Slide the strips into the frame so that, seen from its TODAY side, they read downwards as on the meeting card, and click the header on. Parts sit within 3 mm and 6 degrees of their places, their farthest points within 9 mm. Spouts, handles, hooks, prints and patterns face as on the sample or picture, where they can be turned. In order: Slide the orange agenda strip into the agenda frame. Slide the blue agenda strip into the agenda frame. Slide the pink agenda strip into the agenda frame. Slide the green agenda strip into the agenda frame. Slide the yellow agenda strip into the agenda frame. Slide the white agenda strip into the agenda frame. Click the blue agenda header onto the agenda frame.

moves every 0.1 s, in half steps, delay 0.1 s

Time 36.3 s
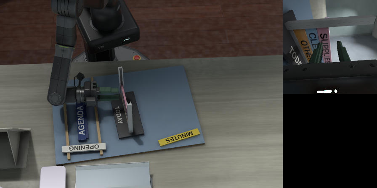C554 R475873521600503504503400503033e433789563

R477508518472480516509
R483508522471478518500
R483508522471478518500
R481508521472478516500
R481510519472478516500
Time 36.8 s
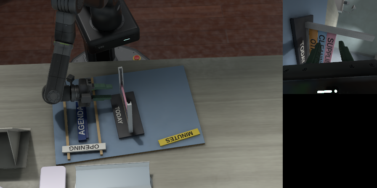C554 R468876526595523521515407532042e434786566

R481510519471476518500
R481510519473476519500
R479508519474476517500
R479508519474476517500
R479510519474476517500
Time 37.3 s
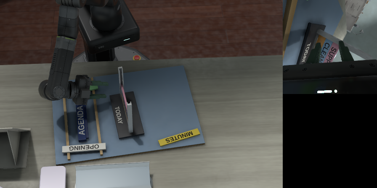C554 R463878530585542531519419556042e437782568

R477510518474476517500
R476510517474476517500
R476510517473476519500
R476510517473474519500
R476510517474474517500
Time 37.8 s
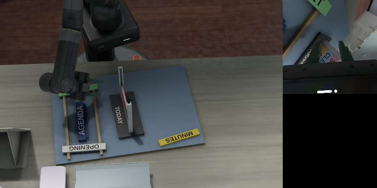C554 R456882535567565536515441579042e442775574

R476510517472476516500
R474510517472478516500
R474508517473478519500
R474508517473476519500
R474508517471476518500
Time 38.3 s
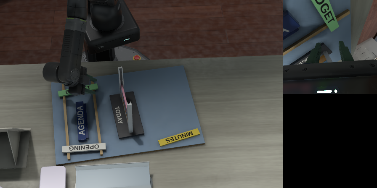C554 R449885539548583530504464593042e446768581

R471508518472478516500
R472508516472478516500
R472508514472476516500
R472508514472476516500
R472510514474476517500
